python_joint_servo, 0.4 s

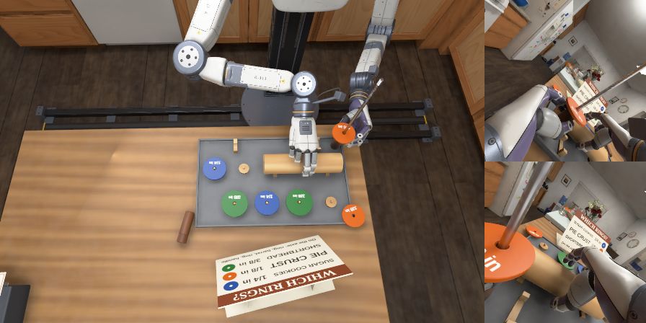R joints 63 28 -80 107 9 -80 80, 612 -50 51, 37 0 -93, 93 -2 37, 76, tips 15 1 124, 24 92 125, 6 92 125, -10 40 66, -22 39 59. L joints -3 15 -23 115 -16 -18 118, 543 62 77, 56 -83 1, -83 -56 0, 21, tips 15 -32 124, 23 -68 125, 8 -68 125, -10 -43 56, -22 -42 50. Torso joints 701. Base. Camera 920 -243 880, -35 1 -94, 3 100 0
right.servo_j([1.097, 0.492, -1.399, 1.860, 0.152, -1.399, 1.402])
right.gripper.move(0.076)
right.move_thumb(0.015, 0.001, 0.124)
right.move_index(0.024, 0.092, 0.125)
right.move_middle(0.006, 0.092, 0.125)
right.move_ring(-0.010, 0.040, 0.066)
right.move_little(-0.022, 0.039, 0.059)
left.servo_j([-0.057, 0.266, -0.393, 2.016, -0.281, -0.312, 2.067])
left.gripper.move(0.021)
left.move_thumb(0.015, -0.032, 0.124)
left.move_index(0.023, -0.068, 0.125)
left.move_middle(0.008, -0.068, 0.125)
left.move_ring(-0.010, -0.043, 0.056)
left.move_little(-0.022, -0.042, 0.050)
torso.move(0.701)
base.move(0.000, 0.000, 0.000)

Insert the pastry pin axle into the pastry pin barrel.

right.servo_j([1.082, 0.488, -1.404, 1.846, 0.136, -1.385, 1.408])
right.move_index(0.024, 0.093, 0.125)
right.move_ring(-0.010, 0.040, 0.065)
left.servo_j([-0.057, 0.268, -0.395, 2.010, -0.280, -0.314, 2.066])
left.gripper.move(0.006)
left.move_thumb(0.017, -0.069, 0.107)
left.move_index(0.021, -0.047, 0.118)
left.move_middle(0.005, -0.048, 0.117)
left.move_ring(-0.011, -0.042, 0.056)
left.move_little(-0.021, -0.042, 0.051)
